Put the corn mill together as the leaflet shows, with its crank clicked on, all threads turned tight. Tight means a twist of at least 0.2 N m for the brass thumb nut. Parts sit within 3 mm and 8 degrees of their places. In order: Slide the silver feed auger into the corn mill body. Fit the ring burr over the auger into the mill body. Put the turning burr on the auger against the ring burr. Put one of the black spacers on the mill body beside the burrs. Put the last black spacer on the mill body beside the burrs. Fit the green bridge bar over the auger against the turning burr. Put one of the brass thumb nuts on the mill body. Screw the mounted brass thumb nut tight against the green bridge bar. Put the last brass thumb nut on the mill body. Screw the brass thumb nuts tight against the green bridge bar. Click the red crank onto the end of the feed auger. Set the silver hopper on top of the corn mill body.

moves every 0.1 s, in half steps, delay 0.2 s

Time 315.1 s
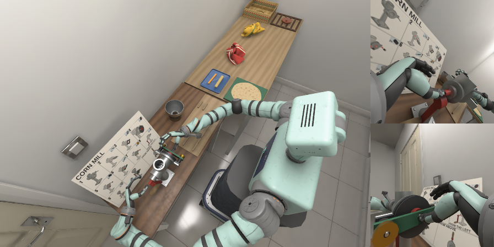C559 R478697333455532417422440518052t512507604i518572605m503572605e579702401 L451703292572500569569500428044t513489604i518433605m503432605e501682221

L506500495504498498500t500497500i500502500m501502500
L507506488508496494500t500495500m501501500
Rt502504499 L515514481514492489500t501483497i499510499m500505499
L522522476521490483500t500499500i500501500m500501500
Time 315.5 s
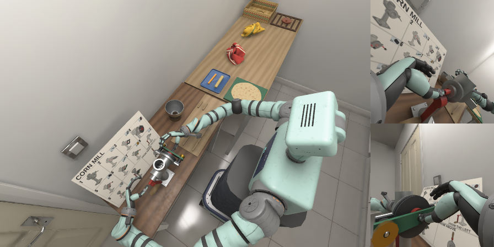C559 R478697333455532417422440518052t512507605i518572605m503572605e579702401 L451703292572498570570500428042t513488604i518434605m503433605e501683220

L527526478524488481500t501487498i500509499m500506500
L528524484523488482500t500507501i500497501m500501501
Rt501504501 L527516496515492486500
L521508507509496491500
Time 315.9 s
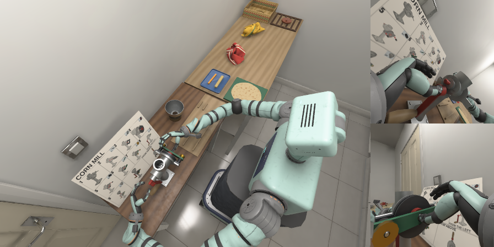C559 R478697332455533417422440518052t513507604i518572605m503572605e579702401 L455708287564478573576502435027t513478603i518440605m503437605e506689216

L516502514m500499500
L515500517
L511498514
Rt501504500 L508496507
